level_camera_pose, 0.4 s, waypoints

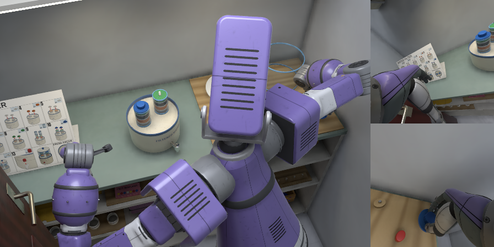R 525 1224 1036, 0 100 0, 98 0 -19, 24, tips 15 27 124, 24 67 125, 6 66 125, -10 40 58. L -356 1027 657, -1 100 -1, 60 0 -80, 96, tips 15 13 123, 21 -106 124, 4 -106 125, -13 -107 122. Base. Camera 1307, -2 78 63, 100 3 0
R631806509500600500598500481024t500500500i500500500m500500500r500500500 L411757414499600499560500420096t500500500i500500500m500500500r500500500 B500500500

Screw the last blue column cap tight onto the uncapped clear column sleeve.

R604797513500600500591500542009t501514497i499493498m500494498r500501499
